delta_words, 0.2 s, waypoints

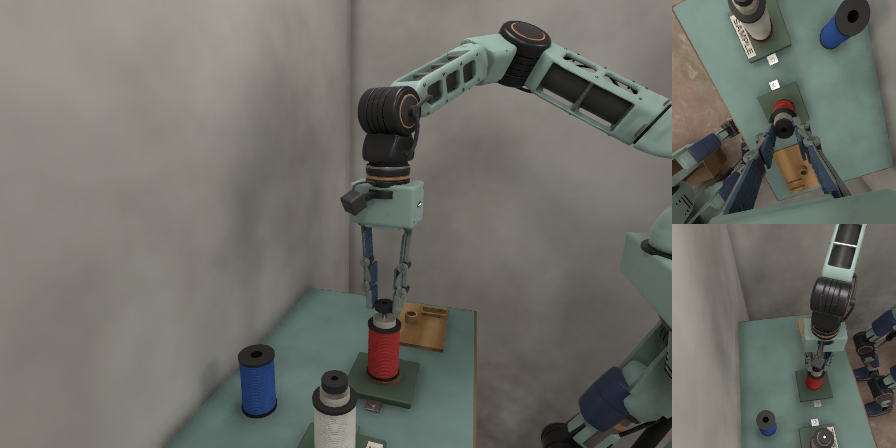R 76 282 585, 1 100 0, -90 1 43, 30. Camera 437, 0 27 96, 100 0 0

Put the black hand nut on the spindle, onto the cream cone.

R down 5 tipaway 0 close 11
